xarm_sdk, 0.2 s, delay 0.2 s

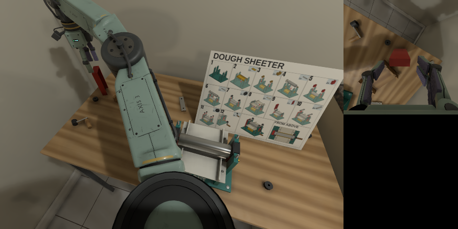R 800 372 966, 0 0 -100, 97 23 0, 80. Base. Head 2 52. Camera 231 2 1341, 62 2 -79, 3 -100 0
arm.set_servo_cartesian([799.9, 372.0, 965.8, 179.8, 0.1, 103.5])
arm.set_gripper_position(564)
base.move(0.0, 0.0, 0.0)
head.move(1.6, 52.0)

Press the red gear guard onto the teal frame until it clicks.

arm.set_servo_cartesian([798.6, 370.1, 912.2, 180.2, -0.1, 106.5])
base.move(0.0, -0.1, 0.0)
